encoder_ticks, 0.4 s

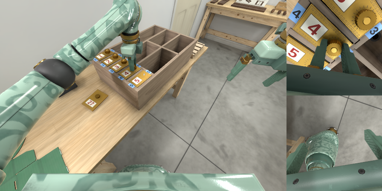R joints 100 74 -71 114 -132 135 3, 427 -373 237, 0 1 -100, -21 -98 -1, 110. L joints 86 7 -57 72 126 -150 -165, 570 49 182, 0 0 -100, 98 -20 0, 27. Torso joints 261. Base. Head 0 54. Camera 172 0 499, 58 0 -81, 0 -100 0
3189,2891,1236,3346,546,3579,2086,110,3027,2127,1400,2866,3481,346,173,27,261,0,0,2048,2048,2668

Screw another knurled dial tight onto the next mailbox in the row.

3189,2892,1236,3346,546,3579,2086,110,3027,2126,1398,2867,3484,344,169,46,261,0,0,2048,2048,2668
